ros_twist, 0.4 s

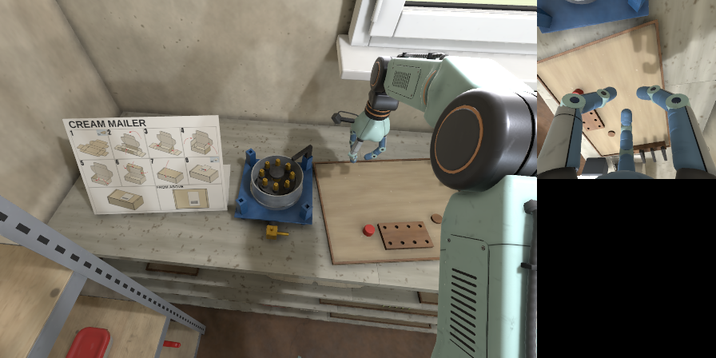R 601 152 984, -1 0 -100, 91 -41 -1, 34, tips 0 -25 147, 22 13 147, -22 13 146. Base. Camera 39 234 1545, 56 20 -81, 33 -94 0

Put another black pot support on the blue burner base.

twist: {linear: {x: -0.002, y: -0.108, z: -0.043}, angular: {x: 0.00, y: -0.02, z: -0.98}}
gripper: {position: 0.034}
thumb: {thumb_x: 0.000, thumb_y: 0.000, thumb_z: 0.000}
index: {index_x: 0.000, index_y: 0.000, index_z: 0.000}
middle: {middle_x: 0.000, middle_y: 0.000, middle_z: 0.000}
cmd_vel: {linear: {x: 0.000, y: 0.000}, angular: {z: 0.000}}
